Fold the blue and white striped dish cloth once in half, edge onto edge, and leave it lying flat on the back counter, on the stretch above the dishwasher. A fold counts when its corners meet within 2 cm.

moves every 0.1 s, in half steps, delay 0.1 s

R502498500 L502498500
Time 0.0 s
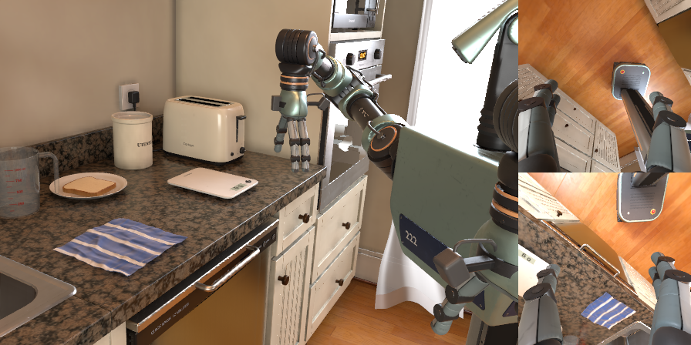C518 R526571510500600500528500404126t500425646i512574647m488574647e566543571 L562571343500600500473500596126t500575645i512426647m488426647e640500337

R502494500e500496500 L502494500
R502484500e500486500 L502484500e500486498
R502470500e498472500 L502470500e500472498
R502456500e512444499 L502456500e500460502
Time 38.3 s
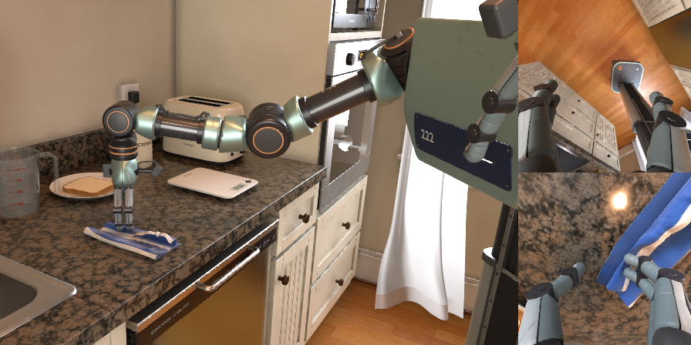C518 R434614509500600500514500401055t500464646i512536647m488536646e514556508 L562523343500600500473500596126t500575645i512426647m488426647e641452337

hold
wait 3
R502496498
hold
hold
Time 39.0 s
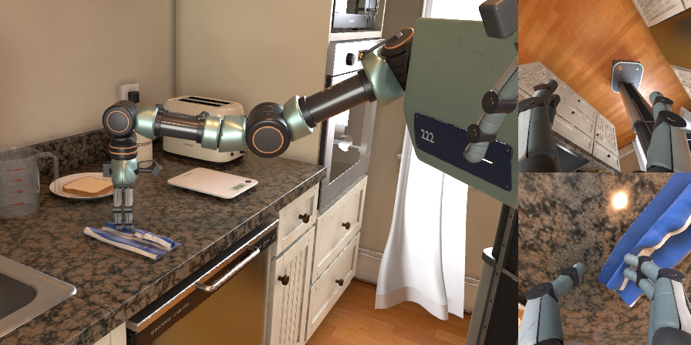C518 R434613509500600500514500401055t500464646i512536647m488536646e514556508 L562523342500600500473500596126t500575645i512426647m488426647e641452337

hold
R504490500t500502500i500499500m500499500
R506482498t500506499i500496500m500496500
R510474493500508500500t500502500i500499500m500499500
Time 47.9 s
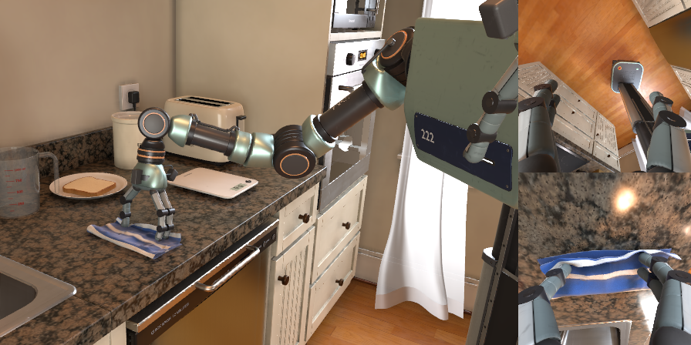C518 R447614500492598481584497447097t500442645i512556647m488556647e530571519 L562523342500600500473500596126t500575645i512426647m488426647e641452337

R508498508500502500500t500496500i500504500m500504500
R509498512i500504500
R511498517500504500500t500497500i500503500m500504500
R511498519500506500500t500495500i500505500m500505500
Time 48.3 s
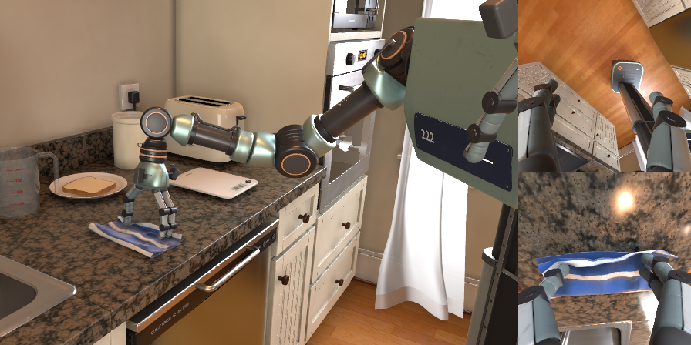C518 R448614502492598481583497445104t500439645i512560647m488560647e531571521 L562523342500600500473500596126t500575645i512426647m488426647e641452337

R511496519500506500500t500497500i500503500m500503500
R511496519500504500500t500495500i500505500m500505500
R513496519500504500500t500497500i500503500m500503500
R511494519t500496500i500504500m500504500
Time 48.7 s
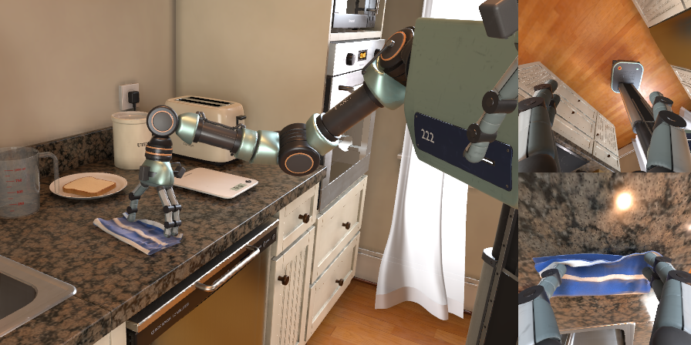C518 R450614506491598482581497442115t500433645i512566647m488566647e533571525 L562523342500600500473500596126t500575645i512426647m488426647e641452337

R511492519500502500500
R511488517
R509484512
R506480508
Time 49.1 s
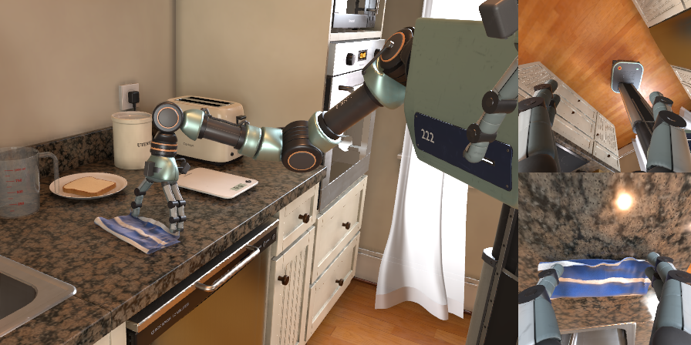C518 R452612509491598482581497441120t500431645i512568647m488568647e535570529 L562523343500600500473500596126t500575645i512426647m488426647e641452337

R504478506
R504476502
R504476500
R502476500
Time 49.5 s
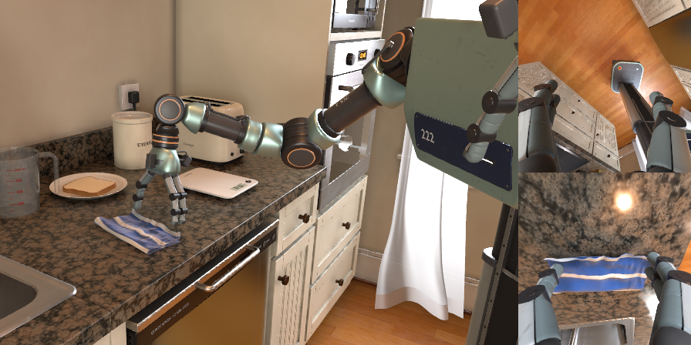C518 R452607510491598482581497441120t500431645i512568647m488568647e534569531 L562523343500600500473500596126t500575645i512426647m488426647e641452337

R502478502
R502482502
R502488500
hold
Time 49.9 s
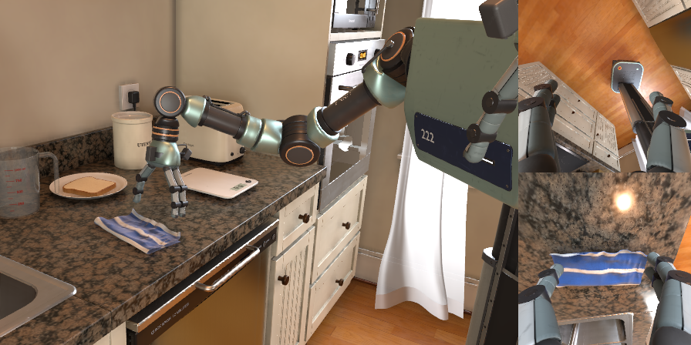C518 R452604510491598482581497441120t500431645i512568647m488568647e534567532 L562523343500600500473500596126t500575645i512426647m488426647e641452337

hold
hold
R498498496500502500500
R491500490
R481502481500506500500
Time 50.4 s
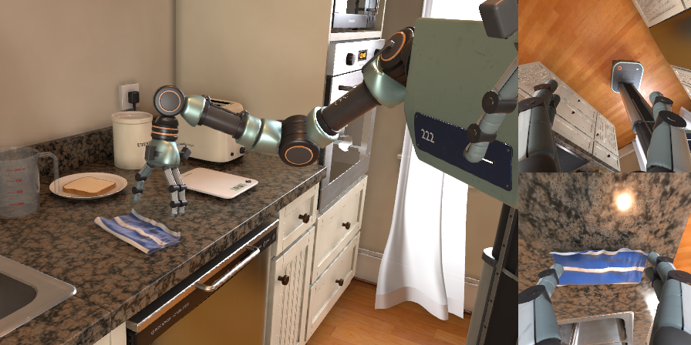C518 R451604509491598482580496440120t500431645i512568647m488568647e533568530 L562523343500600500473500596126t500575645i512426647m488426647e641452337

R473504475500508502500
R471508471500510502500
R471512471500510502500
R473516473500512502500
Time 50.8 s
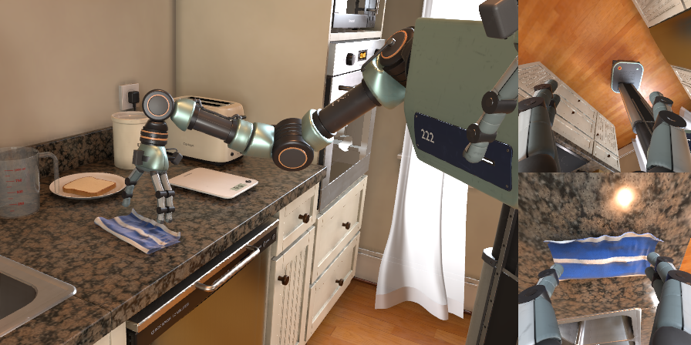C518 R445606503489598482576497435120t500431645i512568647m488568647e528568522 L562523342500600500473500596126t500575645i512426647m488426647e641452337

R475522475500512502500
R479526479500512502500
R485530481500510500500
R489524487
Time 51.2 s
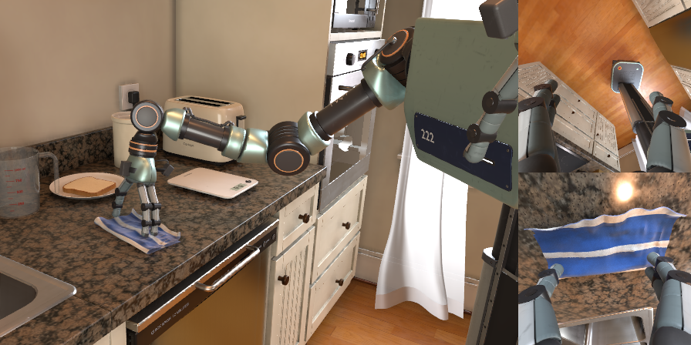C518 R440612498487598483570497429120t500431645i512568647m488568647e526568515 L562523342500600500473500596126t500575645i512426647m488426647e641452337

R494514494
R498506496
R498500496
R496498494
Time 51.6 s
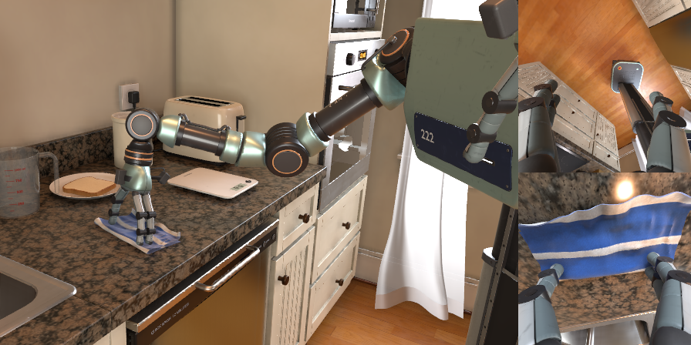C518 R439614497487598483570497429120t500431645i512568647m488568647e525568513 L562523342500600500473500596126t500575645i512426647m488426647e641452337

R495498490500498502500
R493496490500496502500
R493496490
R494498492500498500500
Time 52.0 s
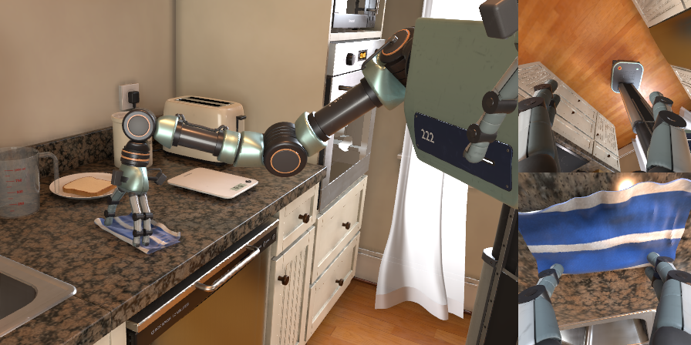C518 R437614495487598483571497430120t500431645i512568647m488568647e523567511 L562523342500600500473500596126t500575645i512426647m488426647e641452337

R498498494
R500498498
hold
hold
hold
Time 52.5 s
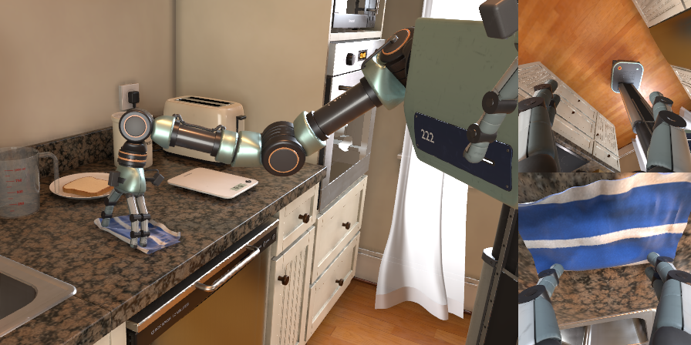C518 R436614494487598483572497430120t500431645i512568647m488568647e523567510 L562523342500600500473500596126t500575645i512426647m488426647e641452337

R502492502
R504486504
R511480511496502504500
R519480517494502506500
R525486525492504508500
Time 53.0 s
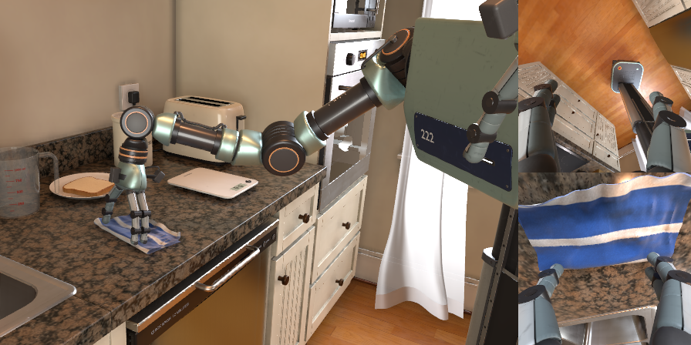C518 R437611495485597481571497430120t500431645i512568647m488568647e525568514 L562523342500600500473500596126t500575645i512426647m488426647e641452337

R527496527490504509500
R527510525492502508500
R519518519494502506500
R511520511
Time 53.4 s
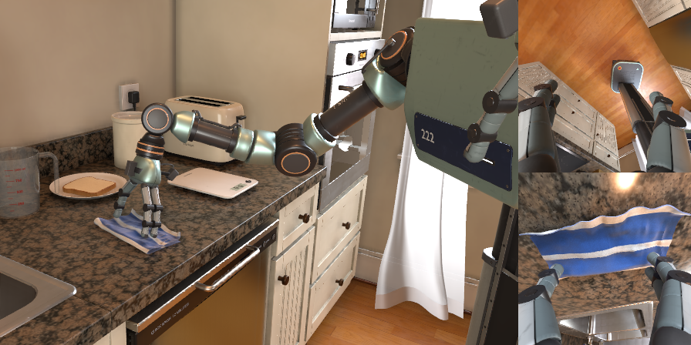C518 R442612501479595476570497428120t500431645i512568647m488568647e533571524 L562523343500600500473500596126t500575645i512426647m488426647e641452337

R506516504
R500506498
R498500496500498500500
R496498494
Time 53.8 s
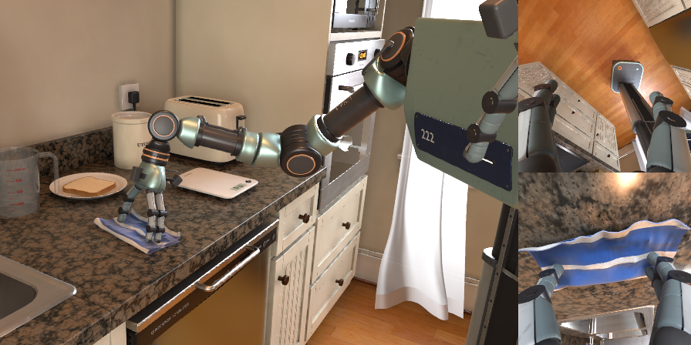C518 R443615501478594475569497428120t500431645i512568647m488568647e533572524 L562523342500600500473500596126t500575645i512426647m488426647e641452337

R494500492500498500500
R493500490500498500500
R493498490500498500500t500501500
R494498492500498500500
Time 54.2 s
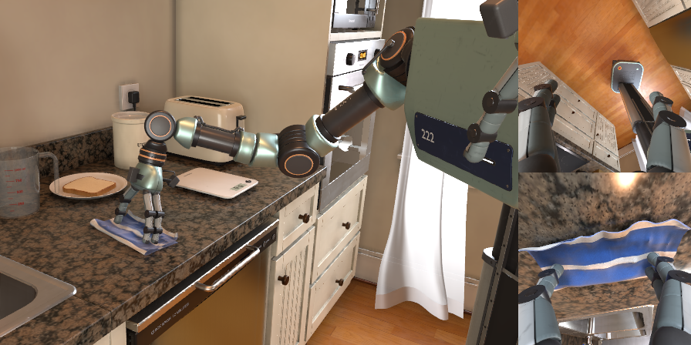C518 R441615499479594475570497429120t500431645i512568647m488568647e531571521 L562523343500600500473500596126t500575645i512426647m488426647e641452337

R498498494
R500498498
hold
hold
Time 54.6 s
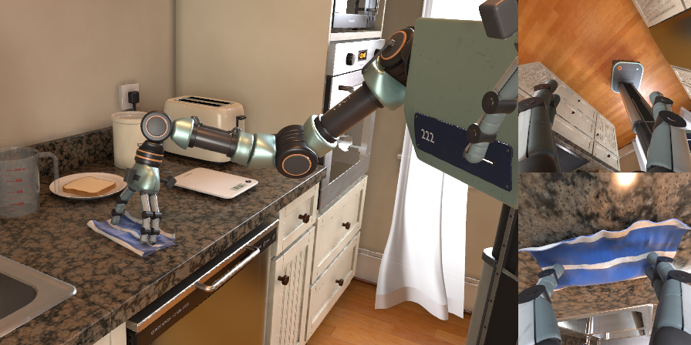C518 R440615498479594475571497430120t500431645i512568647m488568647e531571520 L562523342500600500473500596126t500575645i512426647m488426647e641452337

R502494500
R502490500t500502501i500498500m500498500
R500482502500502500500t500504501
R500476502500508498500t500507502i500495501m500495501
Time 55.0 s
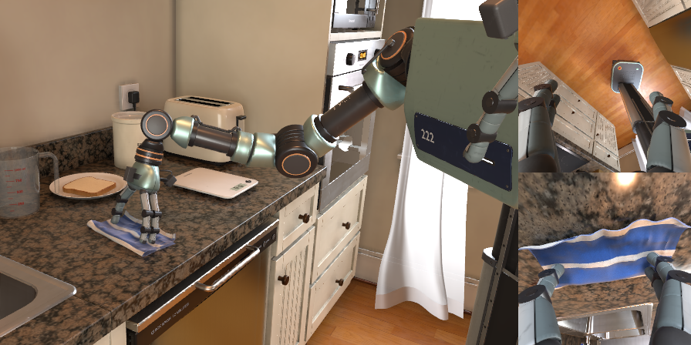C518 R440613498479594475571497429116t500433646i512566647m488566647e530571521 L562523342500600500473500596126t500575645i512426647m488426647e641452337

R500474504500520496500t500502500i500498500m500498500
R500474506500532494500t500499500
R498476508500536494500t500502500i500497500m500497500
R498478508502536494500t500502499i500496499m500497499
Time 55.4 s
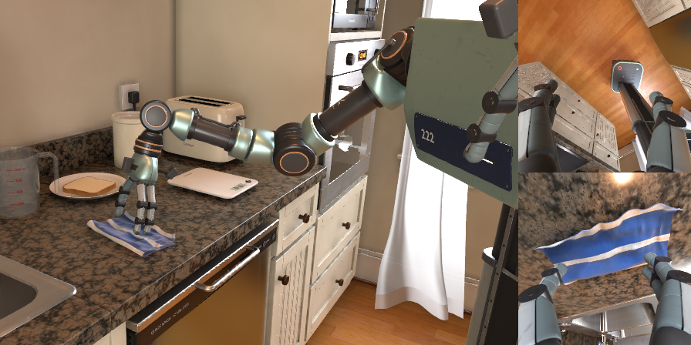C518 R439608500478595479555494416111t500436647i512563647m488563647e529570520 L562523342500600500473500596126t500575645i512426647m488426647e641452337

R495480510502536494500t500503499m500497499
R495482512500536494500t500502499i500496500m500496500
R495486512500536492500t500503500i500495500m500495500
R493486514500536492500t500506500i500494500m500495500
